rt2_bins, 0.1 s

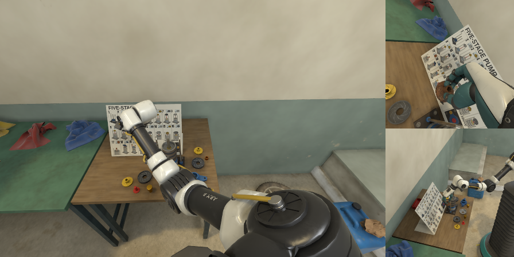R 649 -243 216, 0 0 -100, 100 0 0, 12, tips 13 34 124, 24 60 124, 6 62 125, -10 43 56, -22 41 51. Base. Head -42 41. Camera 57 -59 756, 56 -50 -65, -67 -75 0

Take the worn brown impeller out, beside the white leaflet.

0 130 132 110 128 129 121 255 128 128 128 128 128 128 128 128 128 128 128 128 128 128 128 128 128 128 128 128
